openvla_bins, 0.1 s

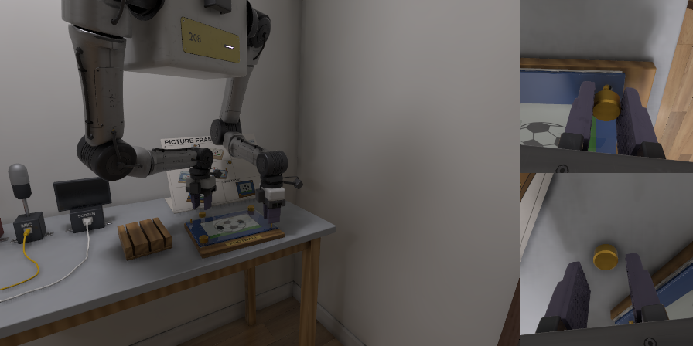R -209 115 984, 0 97 25, 95 7 -29, 36. L 37 138 855, 0 97 25, 32 24 -92, 24. Base. Camera 398, 0 -97 -25

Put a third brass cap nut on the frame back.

128 128 128 128 128 128 98 128 130 128 128 128 128 0 128 128 128
